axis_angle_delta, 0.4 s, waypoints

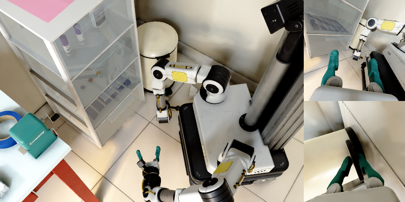R 262 -395 42, -17 -95 -28, 4 27 -96, 10. L 399 70 348, -1 -98 -17, -99 -2 14, 72. Camera 398 540 1559, -3 -51 -86, -99 12 -4

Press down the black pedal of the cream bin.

right position: 0.0 1.2 0.2; rotation: 0.34 -0.10 -0.94 2.0; gripper: 0.0
left position: -0.1 0.1 0.1; rotation: -0.57 -0.82 0.07 0.1
